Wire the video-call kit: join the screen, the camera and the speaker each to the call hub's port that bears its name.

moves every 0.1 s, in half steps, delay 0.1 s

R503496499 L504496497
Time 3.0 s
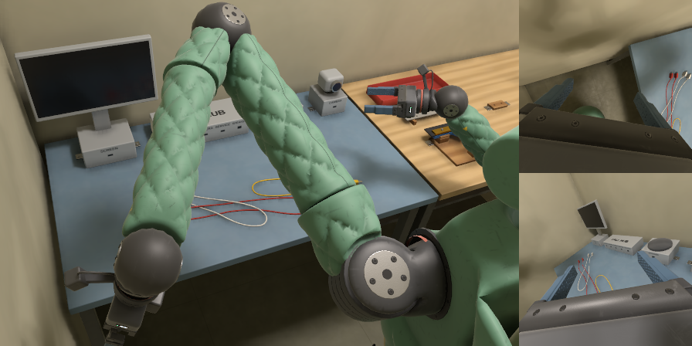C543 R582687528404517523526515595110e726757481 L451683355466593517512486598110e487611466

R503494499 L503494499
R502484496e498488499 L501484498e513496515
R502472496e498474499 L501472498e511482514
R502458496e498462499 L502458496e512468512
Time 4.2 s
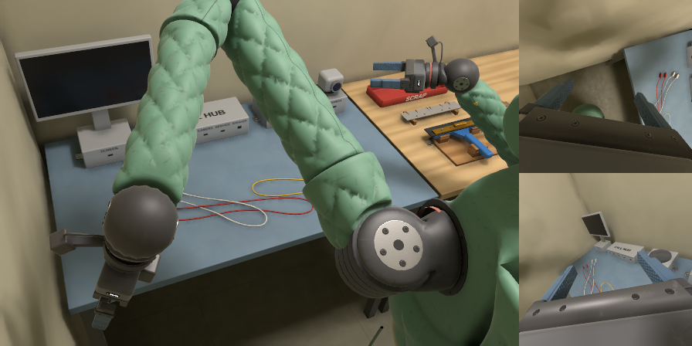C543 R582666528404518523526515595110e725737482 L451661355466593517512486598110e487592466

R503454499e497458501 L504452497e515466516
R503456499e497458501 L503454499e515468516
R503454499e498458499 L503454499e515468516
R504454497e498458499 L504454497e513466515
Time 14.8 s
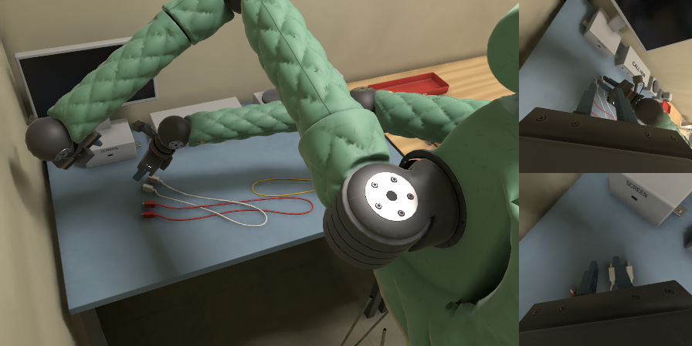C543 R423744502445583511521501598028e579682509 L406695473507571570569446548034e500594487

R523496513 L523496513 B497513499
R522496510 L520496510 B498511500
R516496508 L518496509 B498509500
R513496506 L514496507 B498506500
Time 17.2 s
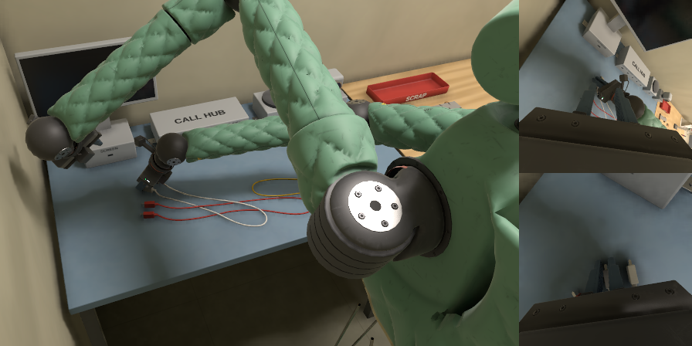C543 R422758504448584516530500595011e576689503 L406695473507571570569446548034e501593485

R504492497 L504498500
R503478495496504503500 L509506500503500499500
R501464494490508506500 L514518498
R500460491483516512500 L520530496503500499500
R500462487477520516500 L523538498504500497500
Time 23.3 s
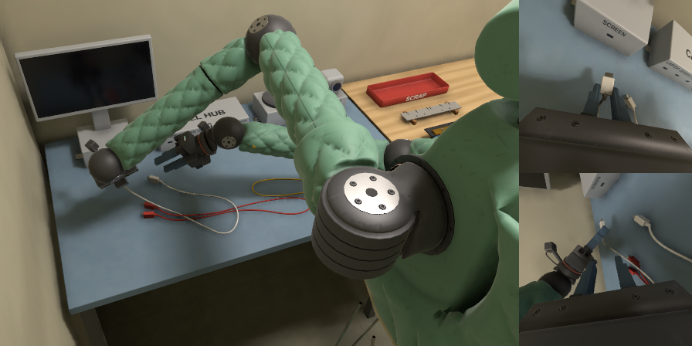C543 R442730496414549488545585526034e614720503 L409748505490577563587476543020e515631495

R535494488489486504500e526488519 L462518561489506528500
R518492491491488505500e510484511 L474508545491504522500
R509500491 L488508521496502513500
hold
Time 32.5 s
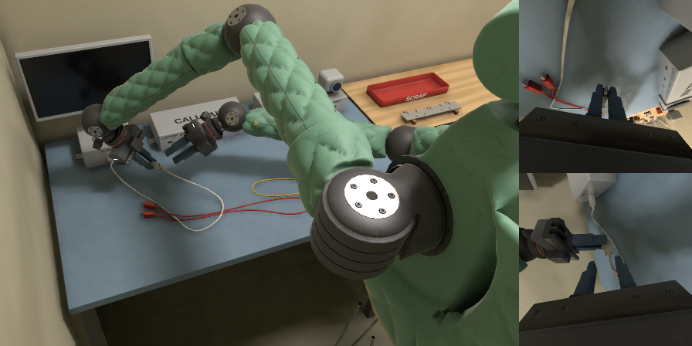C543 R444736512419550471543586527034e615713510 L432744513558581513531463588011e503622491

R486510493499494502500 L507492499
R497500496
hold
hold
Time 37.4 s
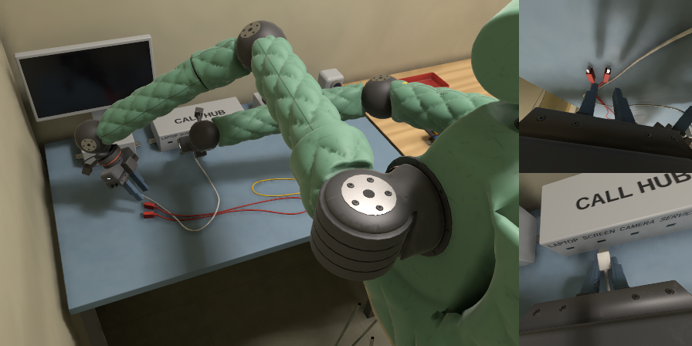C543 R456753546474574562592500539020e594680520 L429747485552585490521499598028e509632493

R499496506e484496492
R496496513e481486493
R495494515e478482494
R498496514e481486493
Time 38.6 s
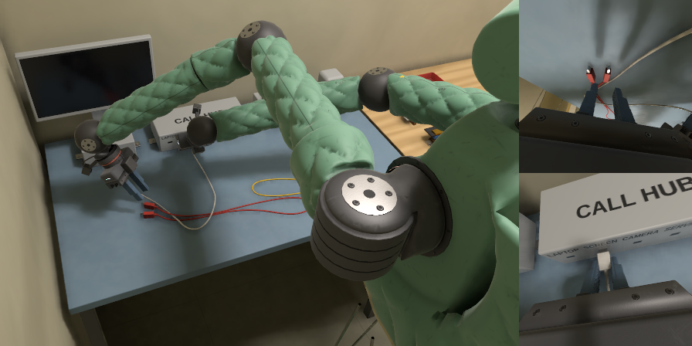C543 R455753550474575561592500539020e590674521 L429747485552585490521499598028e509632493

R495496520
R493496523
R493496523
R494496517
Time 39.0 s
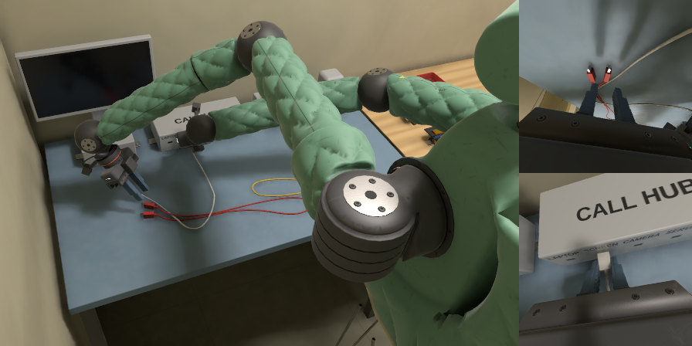C543 R454753551475575561592499539020e590675520 L429747485552585490521499598028e509633493

R500496504
R504496497
R504496495
L504494497
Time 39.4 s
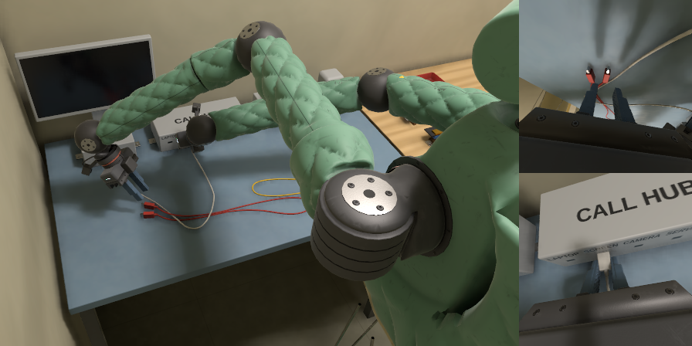C543 R454754551474574562592500539020e590675520 L429748486552585490521499598028e509633493

R504494495
hold
L504498497
R504494495500500500500 L503512499499498502500
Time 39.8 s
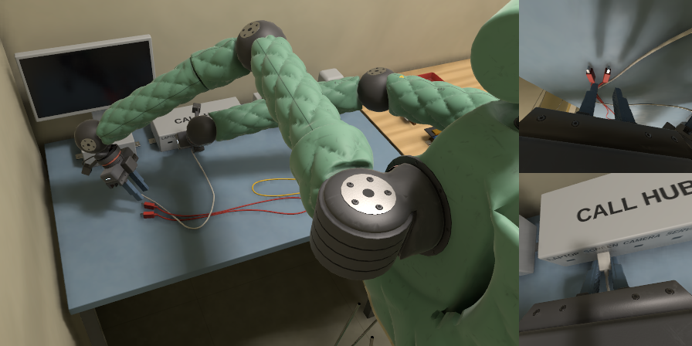C543 R454754551474574562592500539020e590675521 L429747485552585490521499598028e509632493

L503528499499496502500
L501536498500496500500
L502538496500496500500
L504530497499496502500
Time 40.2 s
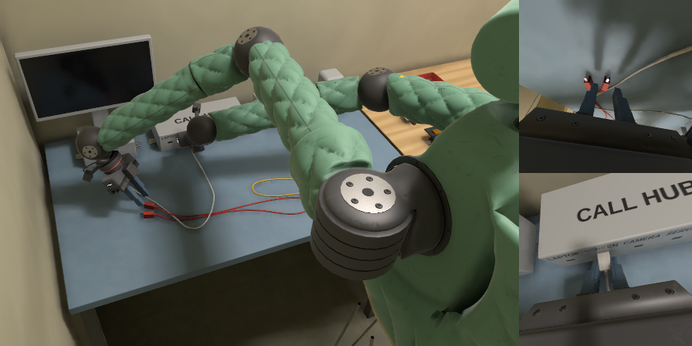C543 R454754551474574562592500540020e590675521 L429754485552585491518500598028e508636493

L503520499
L503508499500498500500
hold
hold
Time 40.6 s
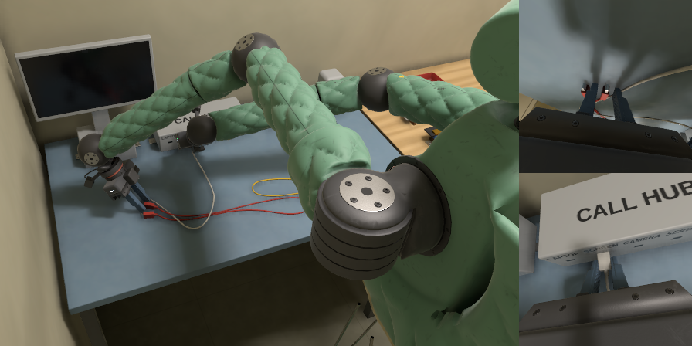C543 R454754551474574562592500540020e590674521 L429758485552585491517500599028e507639492

R505494494500500500519 L503496499500500500472
hold
hold
hold
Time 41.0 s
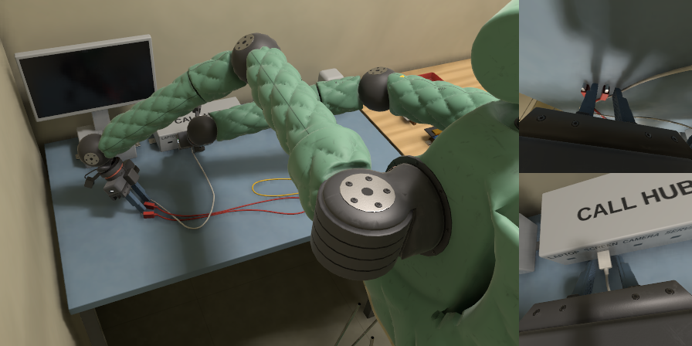C543 R455753550473574562592500540039e591674521 L429758485552585491517500599028e507639492

hold
hold
hold
R503496499
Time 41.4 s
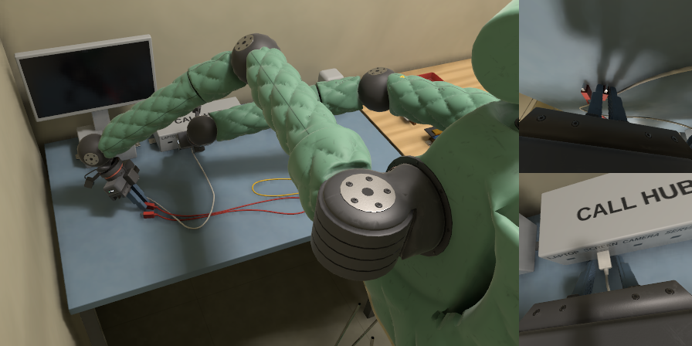C543 R454753551474574562592500540039e590675521 L429758485552585491517500599011e506640492

R504492497 L503492499
R508468484 L502478501504502500500
R514442471500500500492 L502462505507504499500
R513436464499498502500 L502452514514510494500
R507448461496496505500 L501454521520514490500
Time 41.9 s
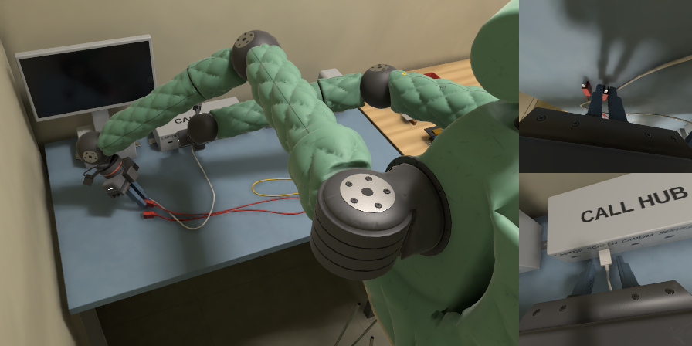C543 R456748548474574562592500540039e592672523 L429755486553585493518498598011e507637492

R496458454489490513500 L499458526523516489500
R489466448482484520500 L499462530525516490500
R486470442479482525500 L501466536526516488500
R481472438479482525500 L500468538526516488500
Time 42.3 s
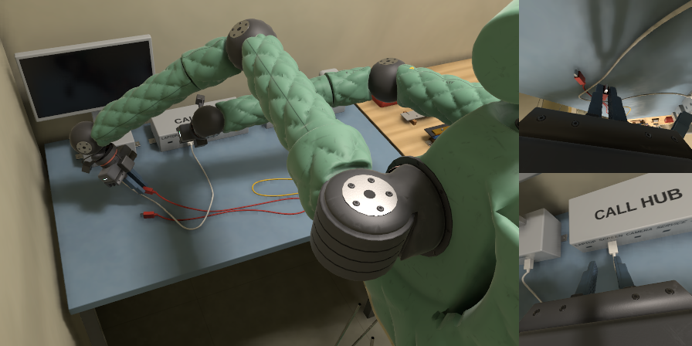C543 R455739539464576554589510545031e598670526 L429747491558581499528481594011e503630491

R476476435479480525500e518524500 L497470539523516489500
R472480433477480525500e515526496 L499474539523516489500
R472484433477480525500e512534493 L500478538526516488500
R470490437479480525500e508540488 L499482535526516488500
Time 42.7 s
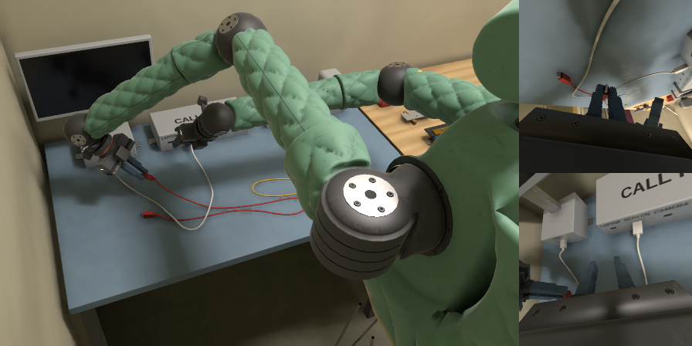C543 R450734525443574536578534553031e604675528 L428741500565575506536462585011e497626489

R467492440478480527500e504540487 L500482533525516490500
R467496444479480525500 L501484529525516490500
R469496454479480525500 L502486523525516490500
R470500461479482525500 L503488517523514489500
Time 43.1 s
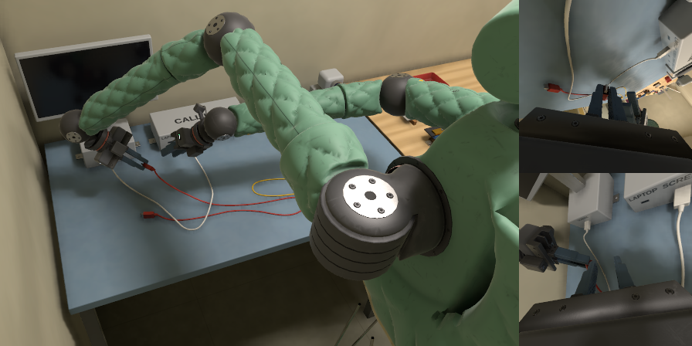C543 R442733513427567515562555556031e607682526 L428738507572568511542444572011e491625487

R474504476481484522500 L502492510520512490500
R480504486486488515500 L502494505515510492500
R490498493493492510500 L502494501509506495500
hold
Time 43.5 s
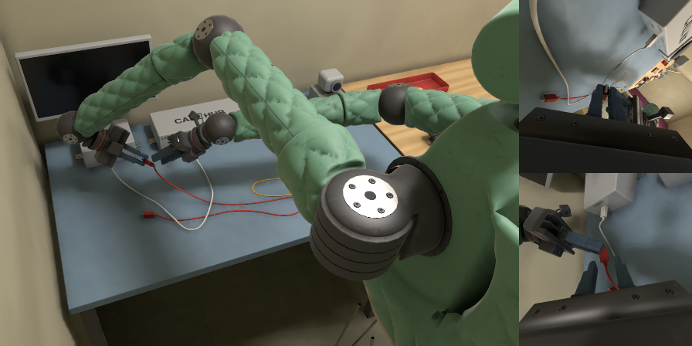C543 R436734508417556498546570554031e607687524 L427737510578561513544432558011e486626484

hold
hold
R504498497
L503498499
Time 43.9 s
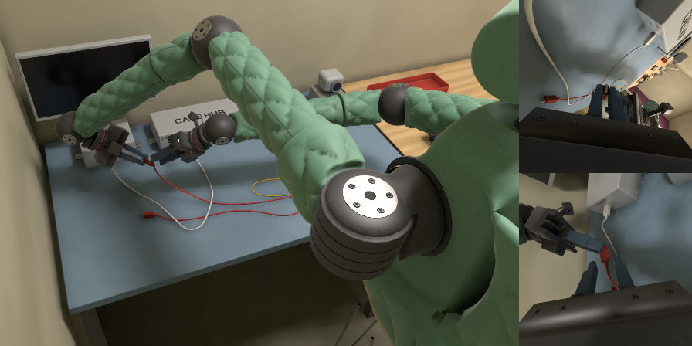C543 R436734507416554496544572554031e607688524 L428737510579560513544430557011e485626484

R503500495e487490498
L504498500
hold
hold
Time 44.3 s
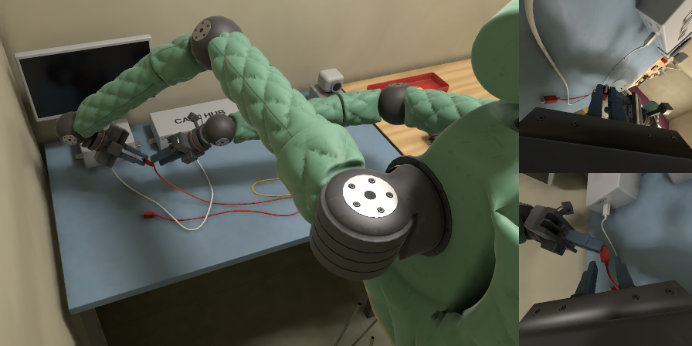C543 R436735507416554496544572554031e607687524 L428737510579560513544430557011e485626484

hold
R488506497
R475516497
R473516496499498502500 L501498498
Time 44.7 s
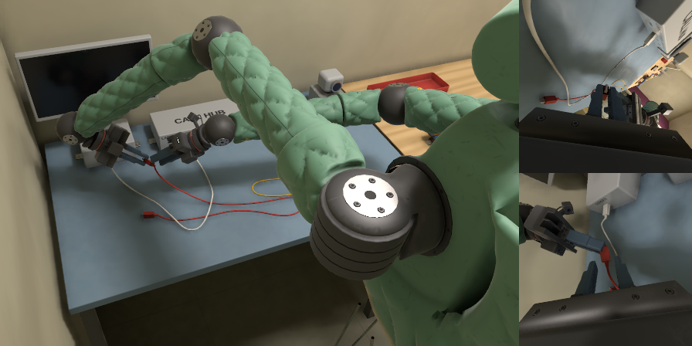C543 R435735507416554496544572554031e606687523 L428737510579560513544431557011e485626484

R480510499
R490504497
hold
hold
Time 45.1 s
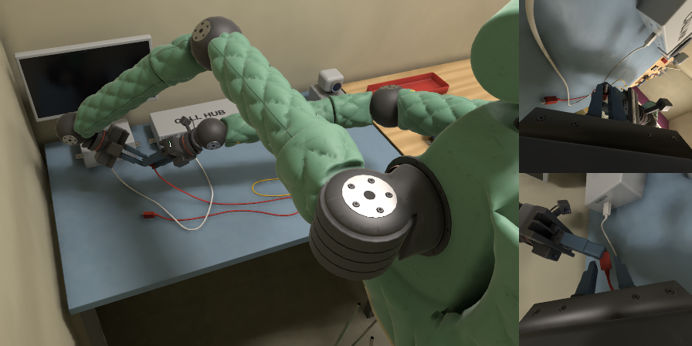C543 R429739507416554495543572554031e601687521 L428738510579560513544430557011e485627484

R505496498500500500469
hold
hold
R503496495
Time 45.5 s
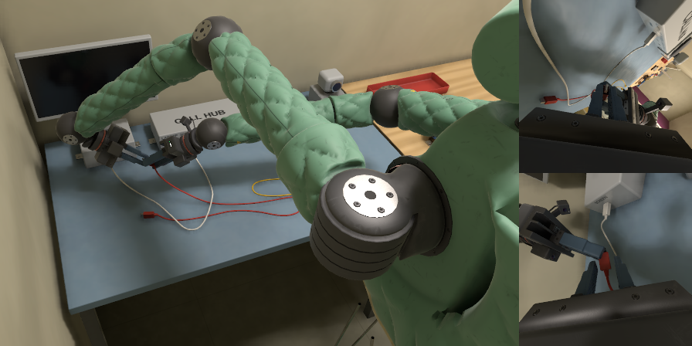C543 R430739507416554495543572554028e601688521 L428737510579560513544431557011e485627484

hold
hold
L503496499500500500517
hold
L503496499
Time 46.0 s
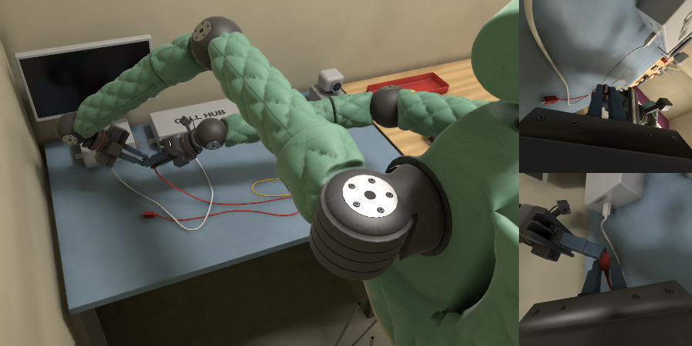C543 R430739507416554496543572554017e601688521 L428738510579560513544430557011e485627484

hold
L502492496
L486476489
L469460481499498502500
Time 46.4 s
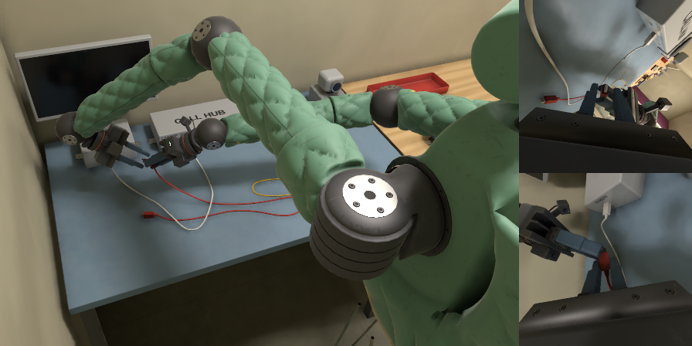C543 R430739507416554495543572554017e601688521 L427737510579560513544430557028e485627484

R506498501505504494500 L470464479494494504500
R513500506511510487500e488492497 L485478481487488505500
R527504517515514483500e491490500 L495486478480480506500
R543506532518516477500e499486506 L500488469474476508500
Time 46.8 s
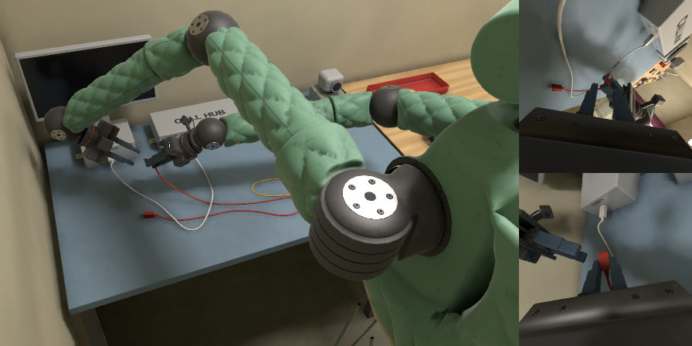C543 R431739508419558502549567556017e601687521 L422731506577563514541435564028e484623483

R559506544518518476500e507482512 L507492459472474508500
R568508553518518476500e514478518 L511498450472474508500
R575510561518518476500e517478519 L515504445472474508500e518506509
R579514567518518476500e520478518 L519510442472476508500
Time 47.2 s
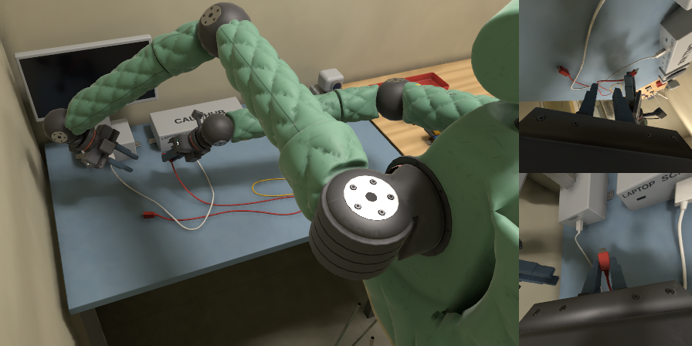C543 R443741518431570520567549556017e605684524 L423731497570570515530453583028e489620485

R580516569520518476500e518478518 L521516442472476508500
R580518574521520475500e515478514 L523522442470474508500
R574520573519520474500e506482510 L524528445470474508500
R565520573518518476500e497484505 L522530450472476508500
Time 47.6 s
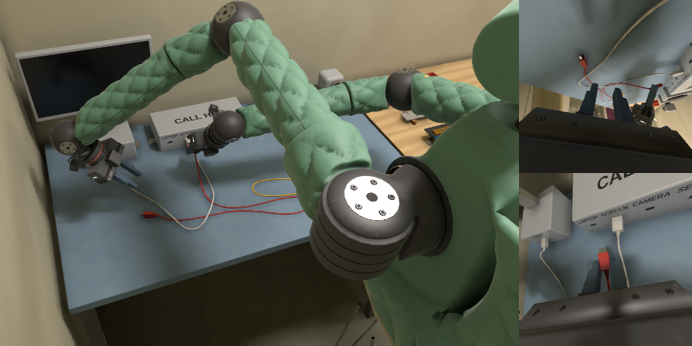C543 R460745533448576539581529551017e611679529 L427735485563577511515473595028e496620488

R556526569518518476500 L518538458472474508500
R543524563518518476500 L514540467472474508500
R524522547517516479500 L511538477476480508500
R510518534514512485500 L506530487481484507500
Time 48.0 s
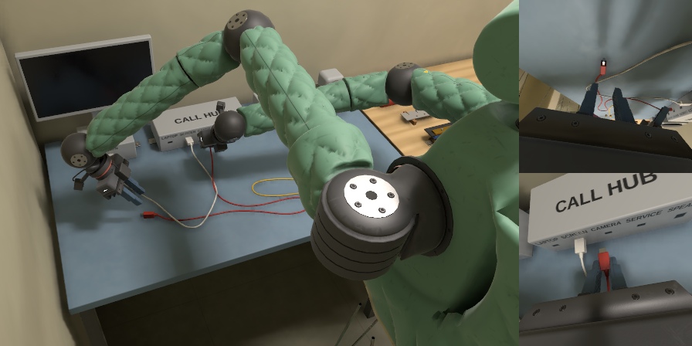C543 R470751548468578554590507543017e610675530 L430744477556582506498494600028e502626491

R504508515507506490500 L503514495489492504500
hold
L503496499500500500500
hold
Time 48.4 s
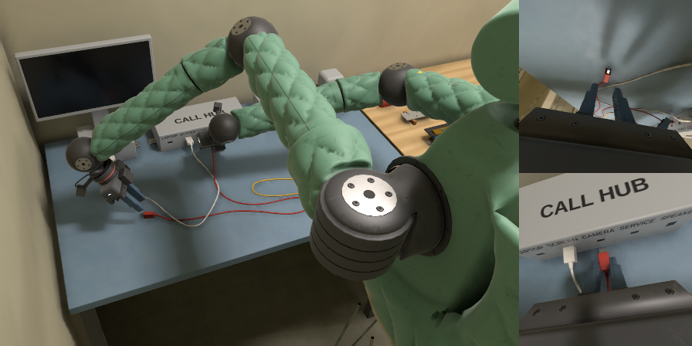C543 R471753551475577559592500539017e606675529 L430747476554584503493500600028e504630492

hold
L503496499
R500498500 L503494499
hold
hold
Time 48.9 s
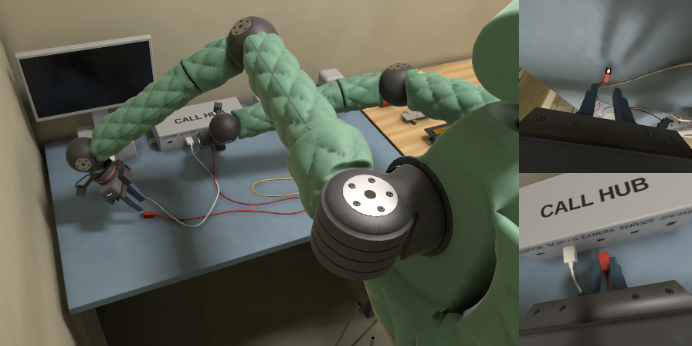C543 R470753551475577559592500539017e606675528 L430747476555584504493500600028e504629492

hold
R498494508502502501500
R494492517
R494492517
R496496513
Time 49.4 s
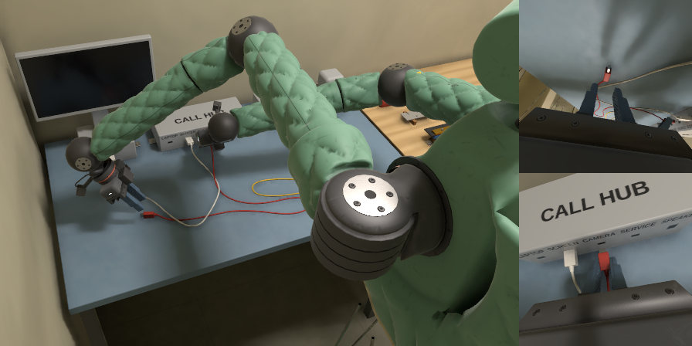C543 R469753553475576560592500538017e605675528 L430747476555584504493500600028e504629492

R498496513
R499496511
hold
hold
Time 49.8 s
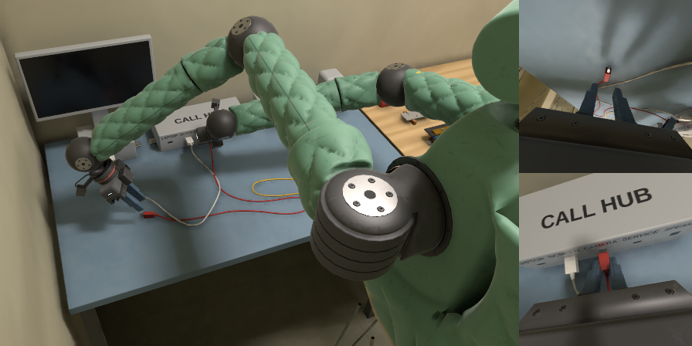C543 R469753556475577559592500538017e604675528 L430747476555584504493500600028e504629492

hold
R497496510
R495496515 L501500498
R494496517 L501514498500498500500
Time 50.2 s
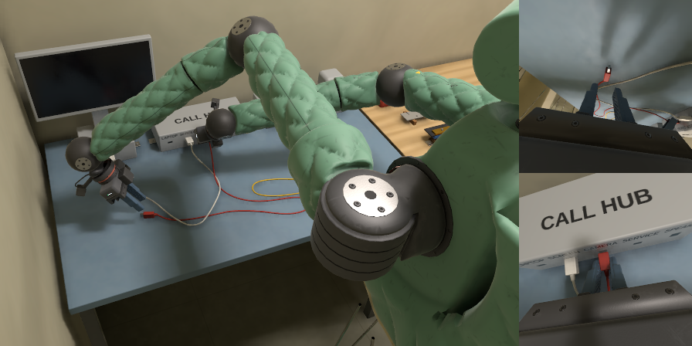C543 R468753556476577559592500538017e604675528 L430747476555584504493500600028e504629492

R493496519 L503530499500494500500
L502540501500494500500
L502540501500494500500
R499496506 L501534498500494500500
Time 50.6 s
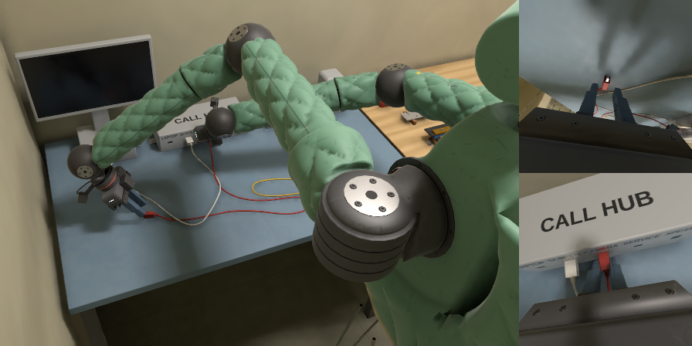C543 R468753557476577559592500538017e603675527 L430754476555584505490500599028e502633491

R503496499 L500522500
R504496497 L503510499
hold
hold
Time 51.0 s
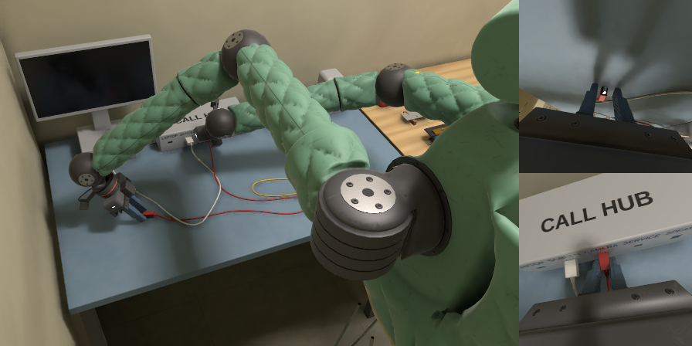C543 R468753557476576560592500538017e603675528 L430759476555583507487500599028e501637491

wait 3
R504494497
hold
R504492495
hold
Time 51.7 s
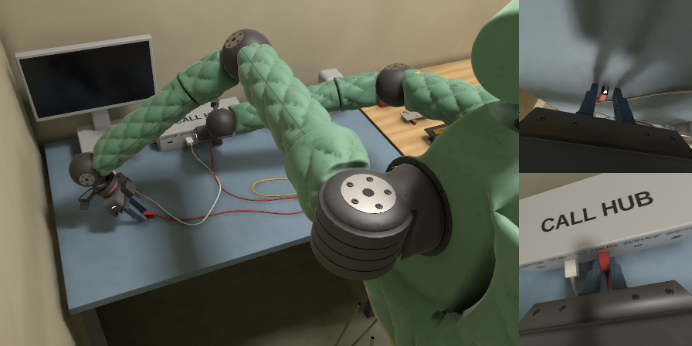C543 R468753557475576559592500539017e604675528 L430759476555584507487500599028e501637491

hold
R504492495502500501519 L501496498502500501472
hold
hold
L503496499
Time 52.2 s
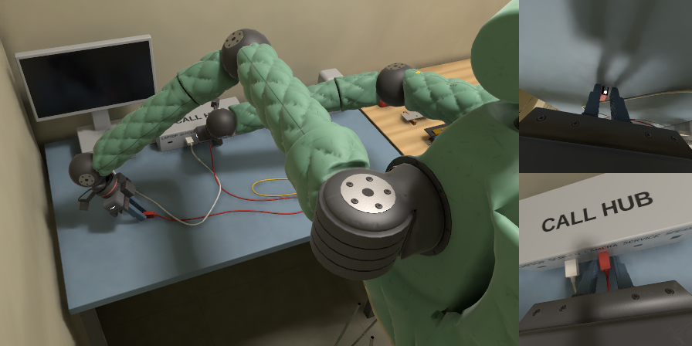C543 R468753557475576560592500539036e604675528 L430758476554584507487500599012e501636491

hold
hold
R506482492e492494498 L504492491
R512454479e501480507 L509480473
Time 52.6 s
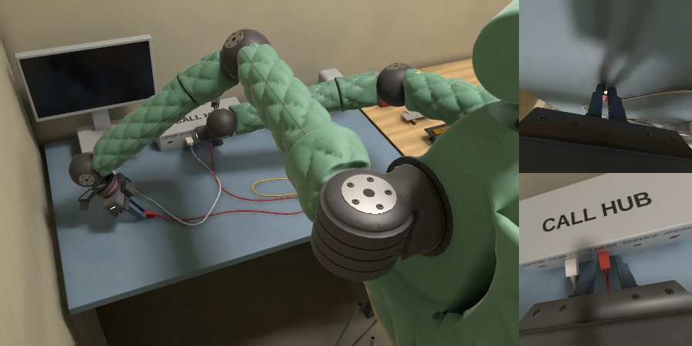C543 R468753557475576560592500539036e604675528 L430758476554584507487500599011e501636491

R516436466499500502495 L515468456504502502500
R518442453 L520460441510504503500
R521458443496492505500 L524458441519508502500
R519468429490480511500 L527460444523510502500
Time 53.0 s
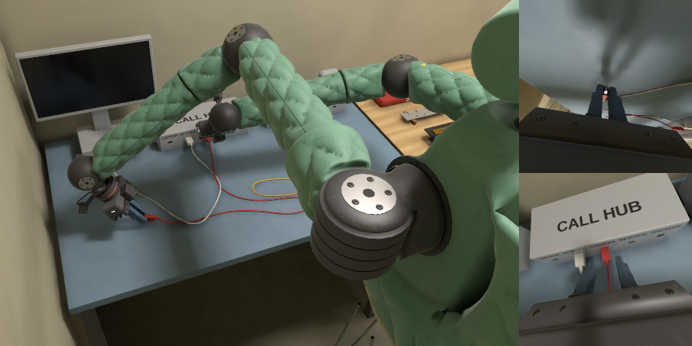C543 R471743550474576560592501539031e607669531 L432753468554584509489496599011e502632491

R519472414488472516500e556508518 L531462450525510503500
R522476399486468520500e559514515 L536464457525510503500
R525478392486468520500e558516513 L539468465526510501500
R526482386487470518500e555526506 L542470472526512501500
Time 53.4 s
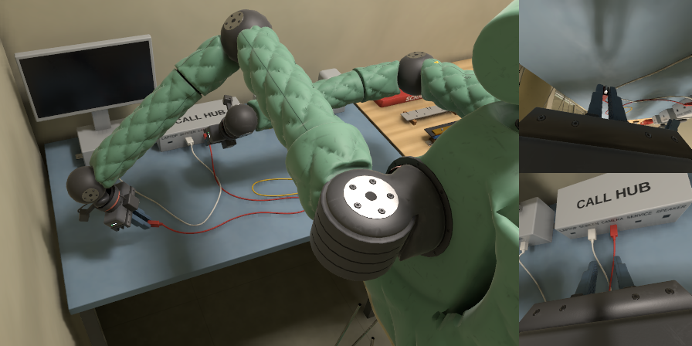C543 R475737533457577548583514554031e619670535 L438746457553583521496478597011e500624490

R526486382485470517500e546528502 L544472477528512502500
R524488381485470517500e542528500 L546474482527510504500
R525488383487470518500e541532498 L547478489525510503500
R523490378487470518500e536536495 L552480494525512503500
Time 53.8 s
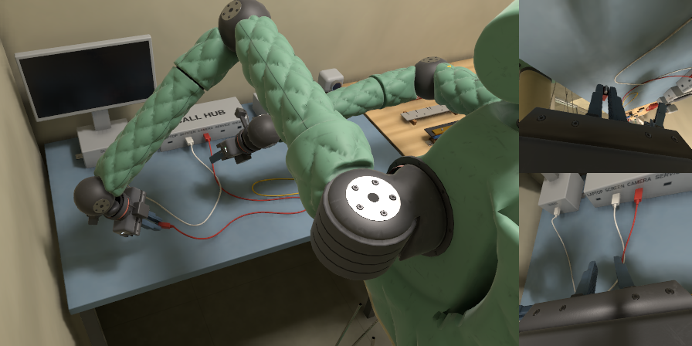C543 R480734509439574529567529568031e630674536 L447741453553578532504459591011e499618489

R523492382486470520500e532534493 L551482500526512501500
R521494383486470520500e527534491 L553486505526510501500
R515496390486468520500e522532491 L553486510528510502500
R511498399485468517500e518528491 L554488513527510504500
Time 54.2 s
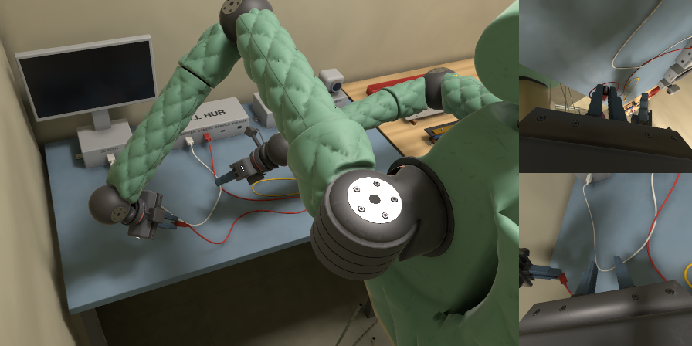C543 R484732484425566507546544577031e637682535 L458738453555572542512443581011e500614489

R507500412484468519500e512520493 L552490516525510503500
R502500426486468520500e505506498 L553490519525510503500
R497502441487470518500 L550492522523510502500e506494501
R492502465489476514500e496500498 L541494520520508501500
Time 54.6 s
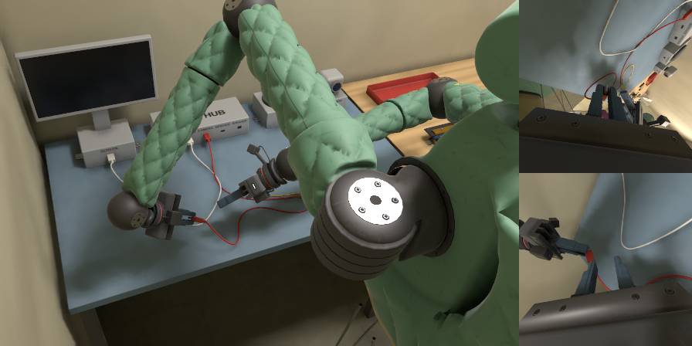C543 R485733465418554483521557580031e640687533 L469736456556565552520429568011e502611489

R493502481492484512500e499504497 L527494513515506501500
Re497500501 L513496504
R502496496
L503496499
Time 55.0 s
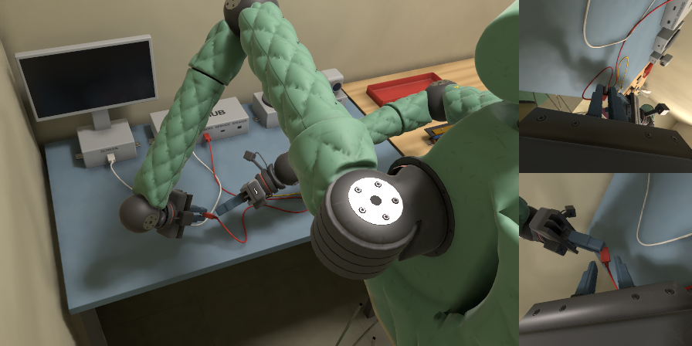C543 R484734460417547470507562578031e640689532 L474736459558559556523423559011e502610489

hold
R494504495500498500500
R479512488501496498500
R471516486503496499500
